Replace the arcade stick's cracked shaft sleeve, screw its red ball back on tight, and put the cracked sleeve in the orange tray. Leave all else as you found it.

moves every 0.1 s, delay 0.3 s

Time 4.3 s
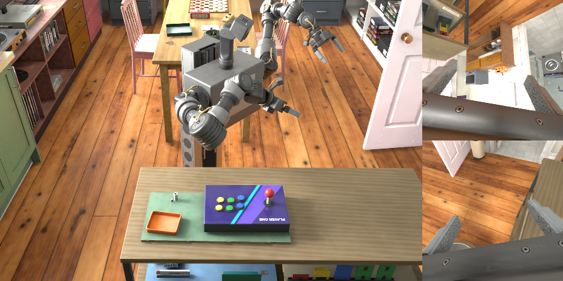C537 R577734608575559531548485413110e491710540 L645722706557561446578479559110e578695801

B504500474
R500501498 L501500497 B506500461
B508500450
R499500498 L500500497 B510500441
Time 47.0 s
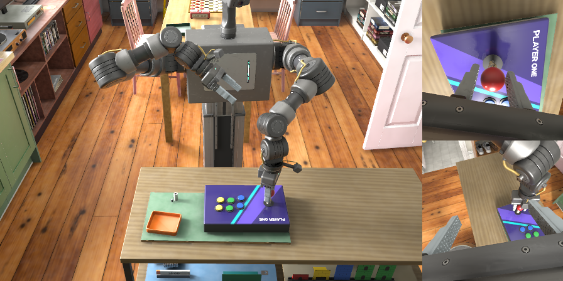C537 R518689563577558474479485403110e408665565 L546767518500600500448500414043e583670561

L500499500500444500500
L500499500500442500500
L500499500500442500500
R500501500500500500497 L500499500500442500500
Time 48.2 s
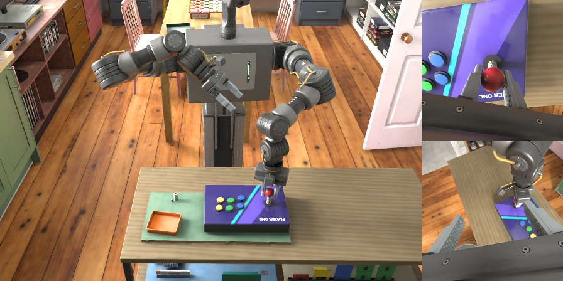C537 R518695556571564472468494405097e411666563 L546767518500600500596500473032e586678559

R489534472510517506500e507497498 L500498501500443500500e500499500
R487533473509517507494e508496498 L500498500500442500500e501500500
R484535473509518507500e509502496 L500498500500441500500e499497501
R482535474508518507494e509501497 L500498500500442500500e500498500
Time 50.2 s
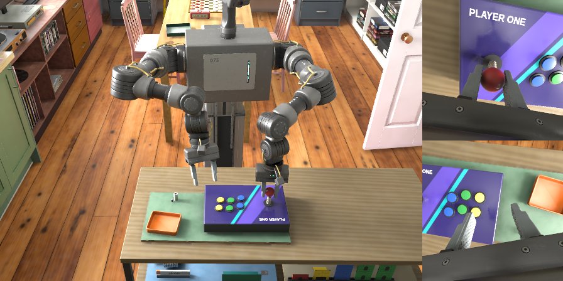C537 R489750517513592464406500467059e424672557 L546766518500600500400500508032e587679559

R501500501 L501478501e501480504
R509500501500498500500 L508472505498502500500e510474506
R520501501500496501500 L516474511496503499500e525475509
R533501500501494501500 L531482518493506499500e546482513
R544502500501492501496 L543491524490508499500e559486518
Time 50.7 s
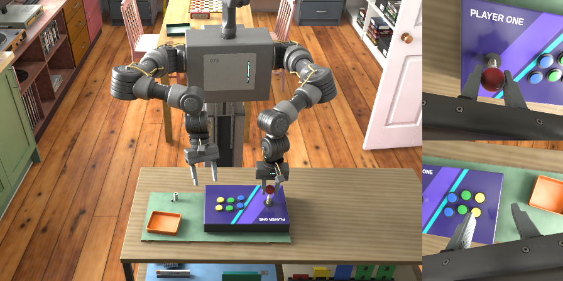C537 R490750517513592464406500467059e424672557 L546763518500600500400500508032e587676560

R551503501501490500500 L549496529489509498500
R553504501501489500500 L549496530488509498500
R552504501500490500500 L545496529489509498500
R552504501500490500496 L540496526490509498500
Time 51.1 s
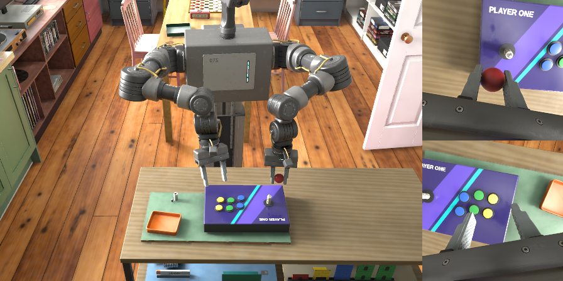C537 R503751517515593466409500458055e438672554 L559755525501599488402503517032e610667567

R553506501500490500500 L532497521492507498500
R552508500500489500500 L524498515494505499500
R547510500500490500500 L513499508
R541512500500492500500
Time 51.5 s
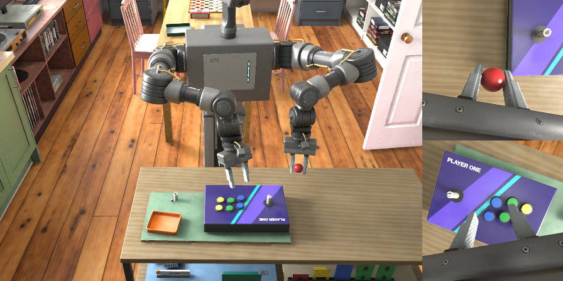C537 R522752517519593469415500447051e451674553 L575754535501597474404508527032e627666576

R530512500500495499500
R520510500500497499500
R510505499
R504502500
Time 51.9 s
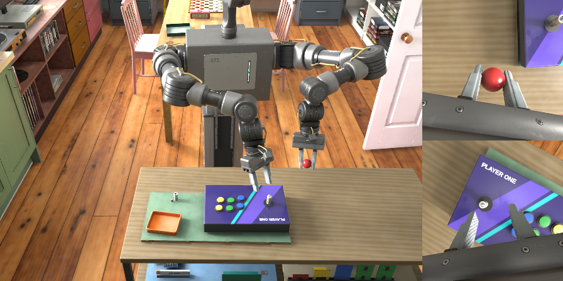C537 R541756517522594473423500436051e469678555 L582753539500595469405510531032e635667581

R500500500
hold
hold
R499507500500500500494
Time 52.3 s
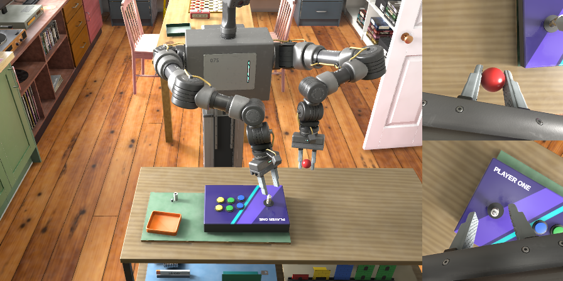C537 R547759517524593473425500434051e475680556 L582753539501595469405510531032e634667581

R500515501500500500488
R500520501
R499521500500500500495
R499519500
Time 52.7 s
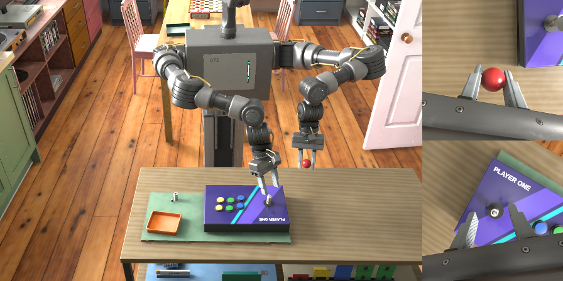C537 R547761517524593473425500434043e475682555 L582753539501595469405510531032e634667581

R500516500
R500509501
hold
hold
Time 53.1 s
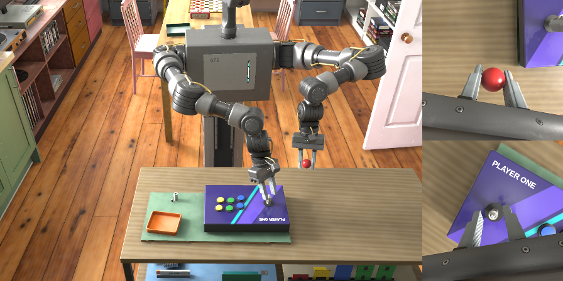C537 R547768517524593473425500434034e475686555 L582753539501595469405510531032e634667581

R500500500499500500477
hold
hold
hold
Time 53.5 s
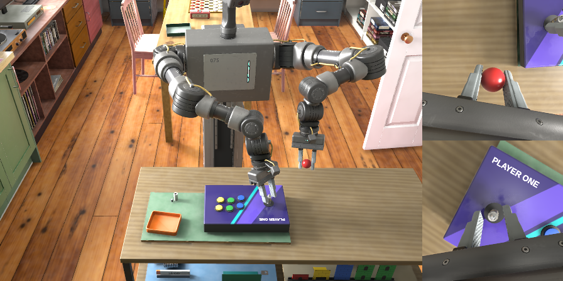C537 R547770517524593473425500434034e475688555 L582753539501595469405510531032e634667581

hold
hold
R499498500
R499491500500500500496
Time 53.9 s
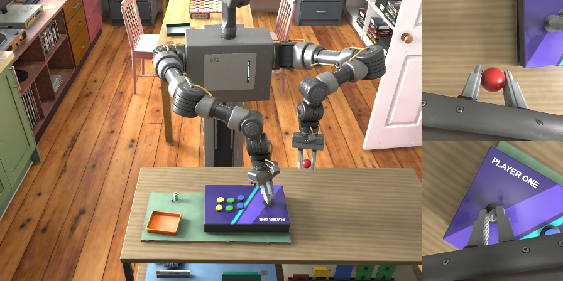C537 R547770517524593473425500434014e475688555 L582753539501595469405510531032e634667581

R500483500
R500477500
R500476500
R500477500
R500481501e500485502
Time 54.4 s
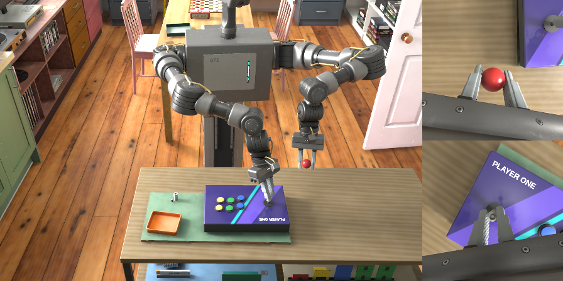C537 R547765517524593473425500434014e475684555 L582753539501595469405510531032e634667581

R500488500e500489502
hold
hold
hold
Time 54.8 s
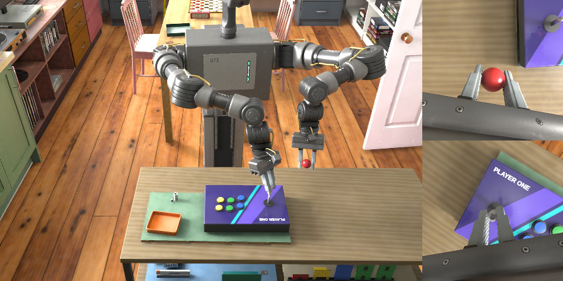C537 R547758517524593473425500434014e474680556 L582753539501595469405510531032e634667581

hold
R489501497500502500500
R476501493500504500500
R462502488500507500500
R452503486501509500500
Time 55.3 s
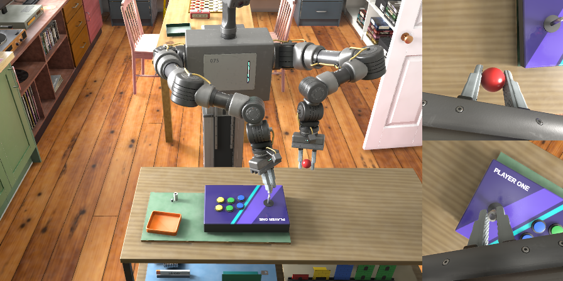C537 R547757517524593473425500434014e473679556 L582753539501595469405510531032e634667581

R446503484501511500500
R444503483500512500500
R444503483500511500500
R443503483500511500500
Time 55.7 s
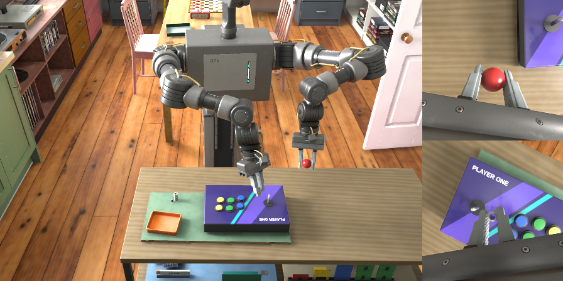C537 R531758512521593471418500442014e459679553 L582753539500595469405510531032e634667581

R442503483500512501500
R442503482500512501500e462499503
R443503483500511500500e463500504
R443503483500511500500e462501506
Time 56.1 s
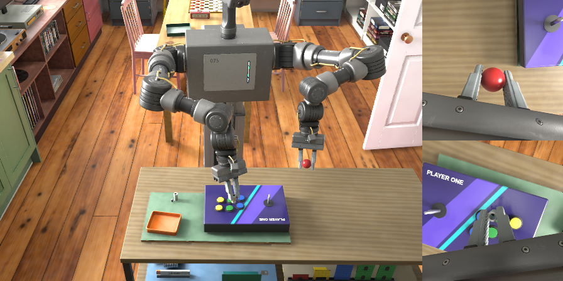C537 R511759506517593468411500454014e445680552 L582753539500595469405510531032e634667581

R443503483500512500500e467502506
R443503483500512500500
R444503483500511500500
R444503483500511500500
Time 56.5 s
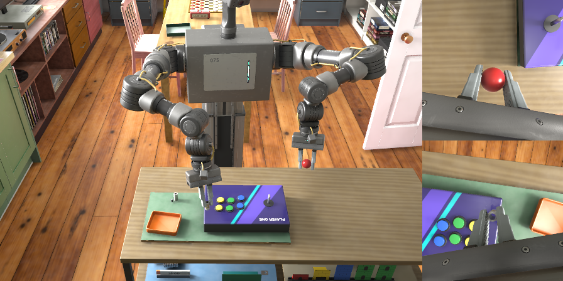C537 R488761500511593466405500469014e430680554 L582753539500595469405510531032e634667581

R442503482500512501500
R442503483500512501500
R443503484500512500500
R443503483500511500500
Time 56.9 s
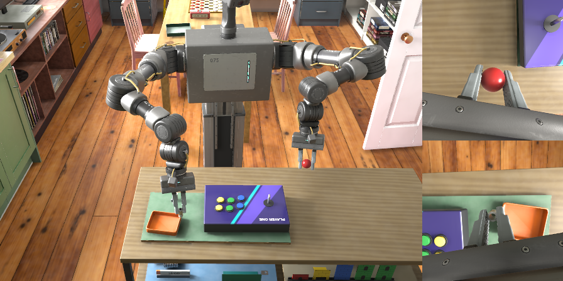C537 R462762492505593465401500487014e415682558 L582753539500595469405510531032e634667581

R443503483499511500500
R443503483499512501500
R443505483499512500500
R444508483500512500500
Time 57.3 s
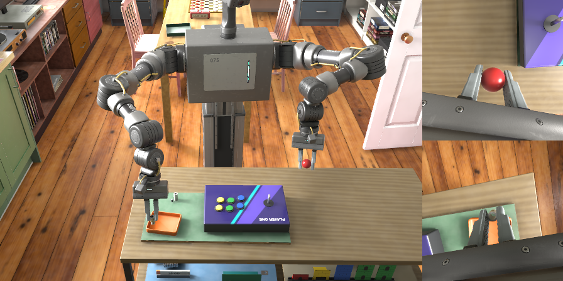C537 R442763486500594465400500501014e410683560 L582753539501595469405510531032e634667581

R447513485500511500500
R454515486500510501500
R464515489499508501500
R476511493499506501500
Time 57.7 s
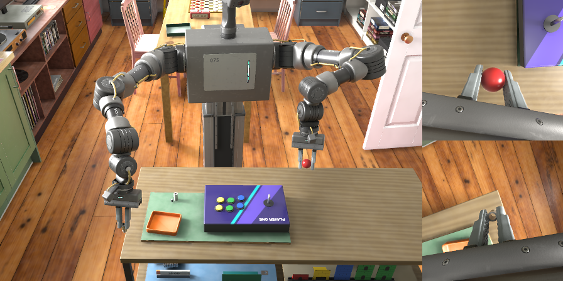C537 R416766479494594465402500519014e407688561 L582753539501595469405511531032e634667581

R488506497
hold
R500500500
hold
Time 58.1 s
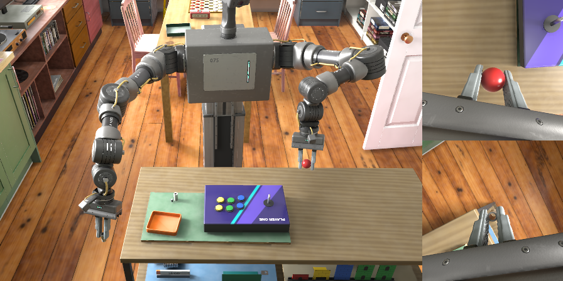C537 R404771475490593466404500529014e410692559 L582753539501595469405511531032e634667581

R500500500
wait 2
Re501506499
hold
Re501511498
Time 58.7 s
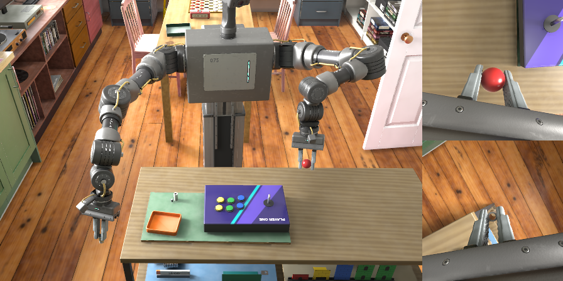C537 R402772475489593465404500529014e411693559 L582753539501595469405510531032e634667581

hold
Re501513499
hold
Re501512500 L500499500
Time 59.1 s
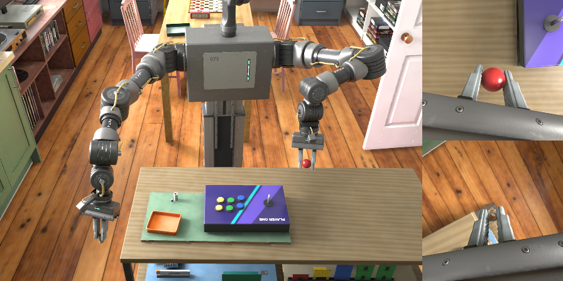C537 R403772475489593465404500529014e411695559 L582753539501595469405510531032e634667580

hold
Re501510500
Re501510500
Re499513502
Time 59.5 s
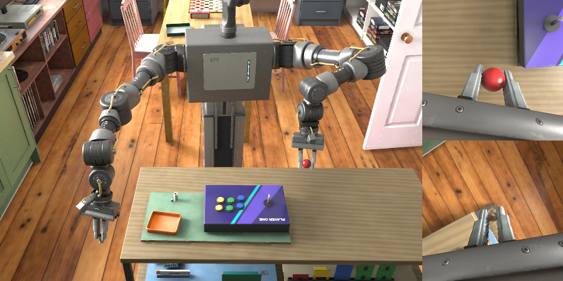C537 R403771475489593465404500529014e411699559 L582753539501595469405510531032e634667581

Re498516502
Re497517503 Le498498501
Re498514503
Re499513503
